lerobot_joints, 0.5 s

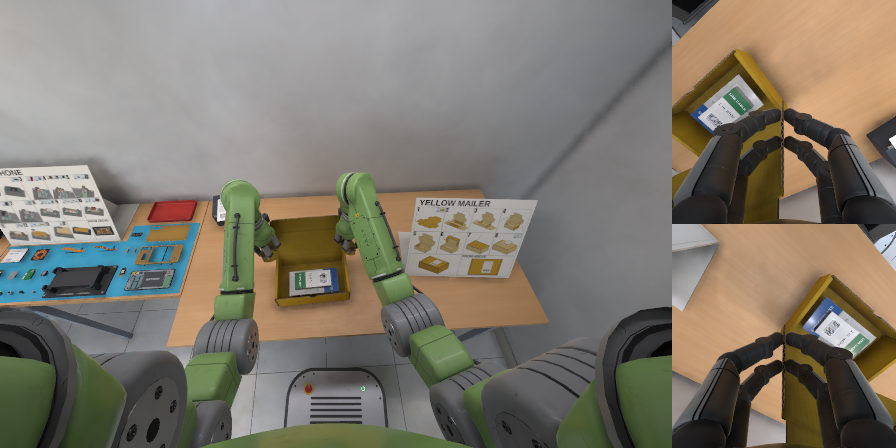R joints -20 2 43 66 124 142 12, 510 -46 182, 2 0 -100, -67 74 -1, 0, tips 19 -7 147, 18 9 146, -18 7 148, -18 -8 147. L joints 3 -10 50 74 59 -147 -65, 486 218 183, 2 0 -100, 52 86 1, 0, tips 19 6 146, 18 -10 146, -18 -9 146, -18 7 146. Torso joints 813. Base. Head 0 55. Camera 105 1 869, 57 0 -82, 0 -100 0
{"right_j1.pos": -19.6, "right_j2.pos": 2.3, "right_j3.pos": 42.8, "right_j4.pos": 66.1, "right_j5.pos": 124.3, "right_j6.pos": 142.1, "right_j7.pos": 12.0, "right_grip.pos": 0, "right_thumb_x.pos": 18.7, "right_thumb_y.pos": -7.0, "right_thumb_z.pos": 146.6, "right_index_x.pos": 18.4, "right_index_y.pos": 8.9, "right_index_z.pos": 146.4, "right_middle_x.pos": -18.4, "right_middle_y.pos": 7.1, "right_middle_z.pos": 147.5, "right_ring_x.pos": -18.4, "right_ring_y.pos": -8.5, "right_ring_z.pos": 146.7, "left_j1.pos": 3.0, "left_j2.pos": -10.5, "left_j3.pos": 50.2, "left_j4.pos": 73.5, "left_j5.pos": 59.2, "left_j6.pos": -146.6, "left_j7.pos": -65.1, "left_grip.pos": 0, "left_thumb_x.pos": 18.7, "left_thumb_y.pos": 5.9, "left_thumb_z.pos": 146.1, "left_index_x.pos": 18.4, "left_index_y.pos": -10.0, "left_index_z.pos": 146.1, "left_middle_x.pos": -18.4, "left_middle_y.pos": -9.0, "left_middle_z.pos": 146.2, "left_ring_x.pos": -18.4, "left_ring_y.pos": 7.0, "left_ring_z.pos": 146.4, "t1.pos": 812.7, "forward.pos": 0.0, "left.pos": 0.0, "turn_left.pos": 0.0, "pan.pos": 0.0, "tilt.pos": 55.0}

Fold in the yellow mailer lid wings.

{"right_j1.pos": -18.2, "right_j2.pos": -4.0, "right_j3.pos": 47.4, "right_j4.pos": 70.1, "right_j5.pos": 121.5, "right_j6.pos": 145.5, "right_j7.pos": 9.7, "right_grip.pos": 21, "right_thumb_x.pos": 18.7, "right_thumb_y.pos": -23.3, "right_thumb_z.pos": 146.4, "right_index_x.pos": 18.4, "right_index_y.pos": 23.5, "right_index_z.pos": 146.2, "right_middle_x.pos": -18.4, "right_middle_y.pos": 24.6, "right_middle_z.pos": 146.4, "right_ring_x.pos": -18.4, "right_ring_y.pos": -22.5, "right_ring_z.pos": 146.5, "left_j1.pos": 5.1, "left_j2.pos": -15.4, "left_j3.pos": 52.2, "left_j4.pos": 78.6, "left_j5.pos": 61.2, "left_j6.pos": -149.4, "left_j7.pos": -63.2, "left_grip.pos": 23, "left_thumb_x.pos": 18.7, "left_thumb_y.pos": 24.4, "left_thumb_z.pos": 145.9, "left_index_x.pos": 18.4, "left_index_y.pos": -25.3, "left_index_z.pos": 145.9, "left_middle_x.pos": -18.4, "left_middle_y.pos": -25.5, "left_middle_z.pos": 146.2, "left_ring_x.pos": -18.4, "left_ring_y.pos": 23.1, "left_ring_z.pos": 146.0, "t1.pos": 812.1, "forward.pos": -0.1, "left.pos": -0.1, "turn_left.pos": 0.0, "pan.pos": 0.0, "tilt.pos": 55.0}
